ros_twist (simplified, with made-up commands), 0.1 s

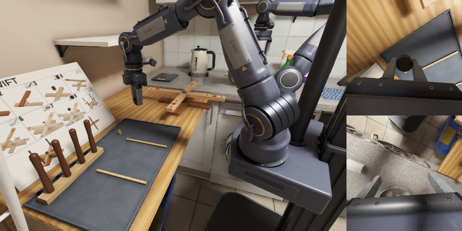R 240 -377 256, 0 0 -100, 72 70 0, 110. L 536 249 126, 0 0 -100, -94 33 0, 35. Base. Camera 30 700 401, 52 -72 -46, -81 -58 -1

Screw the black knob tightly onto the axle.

right_twist: {linear: {x: 0.001, y: -0.003, z: -0.001}, angular: {x: 0.00, y: 0.00, z: 0.00}}
right_gripper: {position: 0.110}
left_twist: {linear: {x: -0.030, y: -0.158, z: 0.018}, angular: {x: 0.01, y: 0.00, z: 0.69}}
left_gripper: {position: 0.025}
cmd_vel: {linear: {x: 0.000, y: 0.000}, angular: {z: 0.00}}
